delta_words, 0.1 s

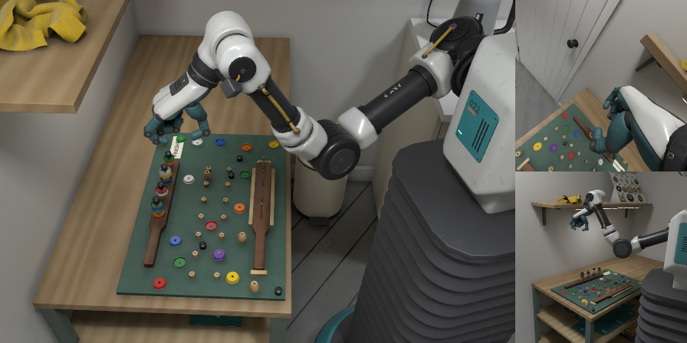R -144 626 698, 0 100 0, -97 0 -25, 25, tips 16 19 107, 16 74 107, 6 44 75, -9 40 66, -21 39 60. Base. Camera 1048, 0 71 70, 100 0 0

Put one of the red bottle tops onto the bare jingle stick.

R right 1 up 1 near 1 tipaway 0 close 1t500500500i500500500m500499499r500500500l500500500 B498509565
